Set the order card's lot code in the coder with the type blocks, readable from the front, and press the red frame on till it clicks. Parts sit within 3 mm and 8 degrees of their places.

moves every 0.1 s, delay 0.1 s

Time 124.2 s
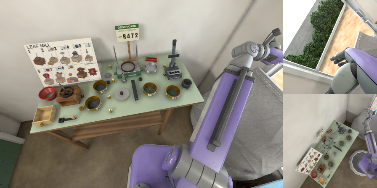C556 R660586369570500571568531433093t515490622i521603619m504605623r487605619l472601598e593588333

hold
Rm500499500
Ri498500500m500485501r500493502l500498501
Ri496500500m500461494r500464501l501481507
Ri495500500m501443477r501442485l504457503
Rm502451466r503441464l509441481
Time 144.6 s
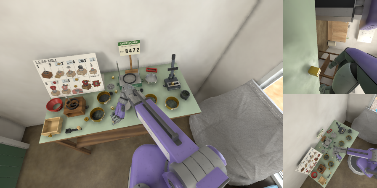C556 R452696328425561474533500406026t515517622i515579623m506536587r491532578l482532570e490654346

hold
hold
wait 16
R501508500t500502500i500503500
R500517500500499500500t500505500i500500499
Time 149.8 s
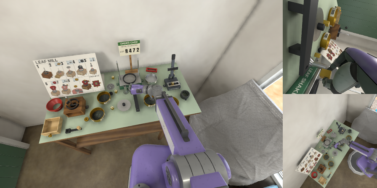C556 R482688393461543581408491461000t515534622i516562622m507532571r492528565l483531556e530655342

R528498530503529506500
R527498525503526505500
R527498521503524504500
R529498519502523504500
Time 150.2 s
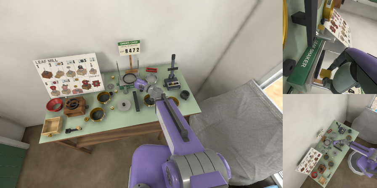C556 R494687407492538592401483499000t515534622i516562622m507532571r492528565l483531556e530658340

R530498516501523504500
R531498513501522503500
R531499510500521503500
R533499508499520503500
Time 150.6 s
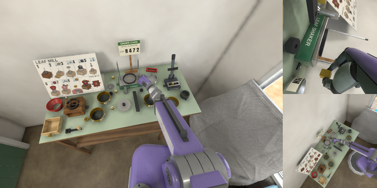C556 R506686414518537591407477528000t515534622i516562622m507532571r492528565l483531556e528659339

R534499506498520503500
R535500505498519503500
R535500504498519502500
R536500502497518502500
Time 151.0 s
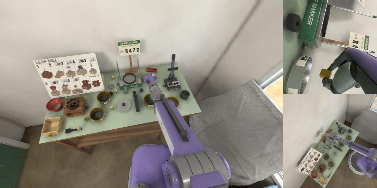C556 R520686416540541582419474552000t515534622i516562622m507532571r492528565l483531556e529659339

R537499500496518502500
R539499498495519501500
R541499496494520501500
R544499494492522501500
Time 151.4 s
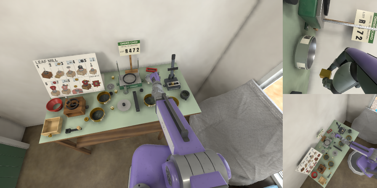C556 R535686416557546568435475572000t515534622i516562622m507532571r492528565l483531556e530656340

R548500492489523501500t502515494i501488497m500501499r500500498
R549501490487523501500
R542503489487519502500
R533504490488516502500
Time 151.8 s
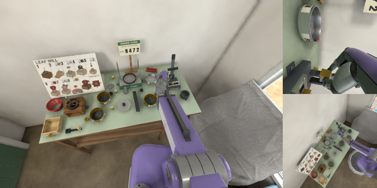C556 R555686413573555542460485590000t515534622i516562622m507533570r492528565l483531556e534651344

R527504492490513501500
R523504493491511501500
R514502495494507501500
R506501498
